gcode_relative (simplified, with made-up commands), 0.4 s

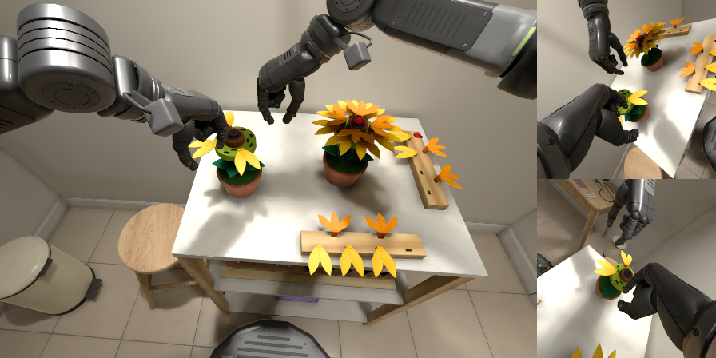R 498 21 1034, 2 2 -100, -14 99 1, 7, tips 15 31 125, 15 62 126, 7 44 74, -10 40 66, -22 40 59. L 384 138 1045, 0 0 -100, -83 55 0, 29, tips 15 -16 125, 15 -76 125, 6 -44 74, -10 -40 66, -22 -39 60. Base. Head 5 49. Camera 97 7 1357, 61 5 -79, 8 -100 0

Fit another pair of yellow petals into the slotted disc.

T1 G91 G1 X32.6 Y-73.3 Z15.5 A-0.4 B0.6 C-16.3 S6.7
T2 G91 G1 X-20.8 Y-76.6 Z-39.1 A-0.2 B-0.1 C-15.4 S15.2
T2 M100 (thumb) -0.2 -5.1 -0.8
T2 M100 (index) 0.1 8.0 -1.0
